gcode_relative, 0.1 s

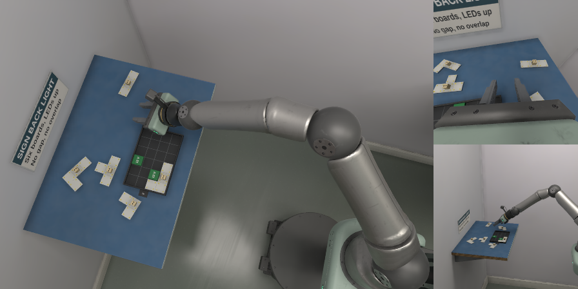R 774 -240 1017, 79 -7 -61, -9 -100 0, 38. Base. Camera 457 66 1983, 7 -27 -96, -97 -26 0

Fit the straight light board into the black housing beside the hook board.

G91 G1 X13.9 Y-18.9 Z0.0 A0.2 B-0.2 C-0.6 S38.0
